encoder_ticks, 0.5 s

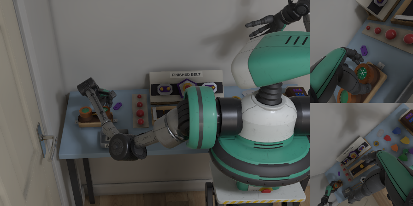R joints 72 22 -20 113 71 -115 135, 440 -44 465, 10 91 -40, 57 -38 -73, 96, tips 15 -12 123, 21 106 124, 4 106 125, -13 107 122, -28 104 102. L joints 14 45 22 76 62 -79 -47, 464 544 68, -1 2 -100, -93 36 1, 63, tips 14 -8 124, 23 -85 126, 7 -86 126, -9 -40 66, -21 -39 59. Torso joints 322. Base. Camera -868 374 1171, 78 -3 -63, -4 -100 0
2862,2303,1816,3333,2860,744,3584,96,15,-12,123,21,106,124,4,106,125,-13,107,122,-28,104,102,2211,2558,2294,2912,2753,1149,1515,63,14,-8,124,23,-85,126,7,-86,126,-9,-40,66,-21,-39,59,322,0,0,2048

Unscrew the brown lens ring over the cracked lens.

2862,2303,1816,3333,2861,743,3585,96,15,-12,123,21,106,124,4,106,125,-13,107,122,-28,104,102,2536,2606,2066,2531,2854,930,970,52,15,-12,124,23,-77,126,7,-78,126,-9,-40,66,-21,-39,60,322,0,0,2048
